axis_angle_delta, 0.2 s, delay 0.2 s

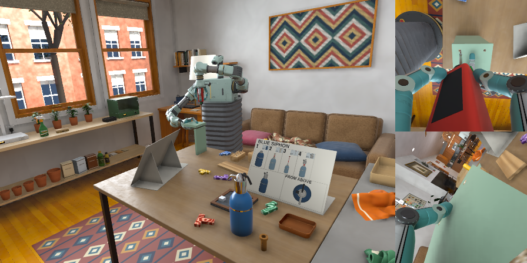R 503 -17 225, 20 98 -3, 3 -4 -100, 8, tips 0 -21 145, 4 6 145, -5 6 142. L 469 15 432, 1 0 -100, 94 34 1, 40, tips 0 26 146, 26 -16 145, -24 -14 145. Base. Camera 2261 911 705, -85 -45 -26, -45 89 -7

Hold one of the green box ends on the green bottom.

right position: -0.1 0.2 0.0; rotation: -0.90 0.26 0.34 0.1; gripper: 4.6; thumb: 0.0 4.0 -2.9; index: -3.8 -3.0 -5.4; middle: 3.3 -2.3 -4.2
left position: 0.0 0.0 0.1; rotation: 0.19 -0.33 0.93 0.1; gripper: 2.6; thumb: 0.1 -3.0 -1.6; index: -5.1 2.1 -4.6; middle: 5.0 2.0 -4.4
base: 0.0 0.0 0.0
